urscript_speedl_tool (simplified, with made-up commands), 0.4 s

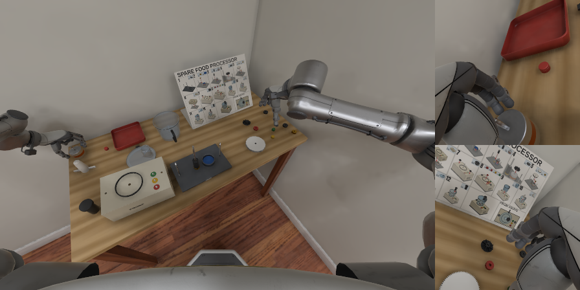R 203 442 509, 0 100 0, -20 0 98, 104, tips 9 -10 133, 25 112 135, 6 113 135, -11 113 131. L -682 645 473, 1 100 1, -46 2 -89, 62, tips 12 -12 135, 26 -90 136, 7 -90 136, -11 -43 71. Base. Head 0 52. Camera 685, 0 79 62, 100 0 0

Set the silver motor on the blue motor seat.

right: speedl(in_tool([0.000, 0.000, 0.000, 0.00, 0.00, 0.00]), a=5)
right: rq_move(0)
right: set_thumb([0.000, 0.000, 0.000])
right: set_index([0.000, 0.000, 0.000])
right: set_middle([0.000, 0.000, 0.000])
right: set_ring([0.000, 0.000, 0.000])
left: speedl(in_tool([0.000, -0.001, 0.003, 0.00, 0.00, 0.00]), a=5)
left: rq_move(122)
left: set_thumb([0.003, -0.013, 0.000])
left: set_index([0.000, 0.013, 0.000])
left: set_middle([0.000, 0.013, 0.000])
left: set_ring([0.000, 0.000, 0.000])
set_base([0.000, 0.000, 0.000])
set_head([0.00, 0.00])
